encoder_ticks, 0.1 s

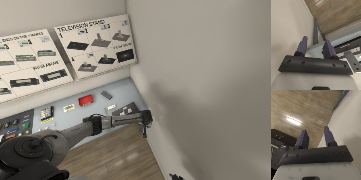R joints -14 31 -20 124 55 -81 117, 262 -157 181, -5 57 -82, 100 9 0, 48. L joints 21 20 -47 83 29 -85 64, 444 145 72, -1 0 -100, -41 91 1, 48. Torso joints 576. Base. Head 40 56. Camera 215 45 913, 43 36 -83, 64 -77 0
1886,2406,1820,3455,2668,1128,3376,48,2287,2274,1512,2988,2375,1085,2776,48,576,0,0,2048,2503,2684

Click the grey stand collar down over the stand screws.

1886,2406,1820,3455,2668,1128,3376,48,2268,2320,1494,3058,2377,1060,2740,48,576,0,0,2048,2502,2684
